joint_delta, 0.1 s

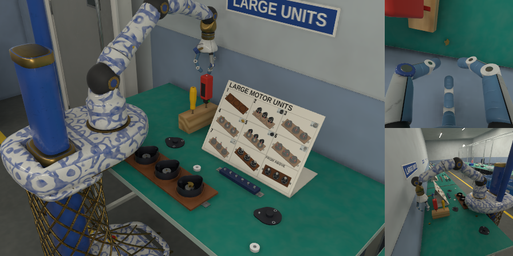R joints -9 48 -4 64 3 69 -66, 642 67 204, -2 0 -100, 34 94 -1, 34, tips 0 -25 147, 22 13 147, -22 13 147. Torso joints 588. Base. Camera -548 -1073 871, 60 62 -51, 72 -69 1

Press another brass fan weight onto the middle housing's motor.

R504543505527500422498499t500501500i499499500m501500500 B500500500
